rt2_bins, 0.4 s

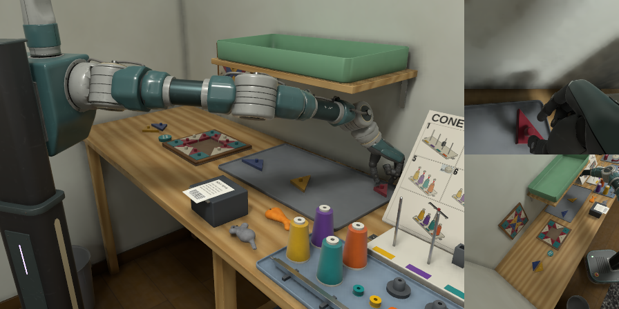R 358 -833 44, 0 0 -100, 26 -97 0, 12, tips 15 28 124, 15 66 125, 6 43 74, -10 40 66, -21 39 59. Base. Camera -732 -727 558, 88 28 -39, 29 -96 -3

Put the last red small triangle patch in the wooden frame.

0 128 128 119 128 128 128 223 128 128 128 128 128 128 128 128 128 128 128 128 128 128 128 128 128 128
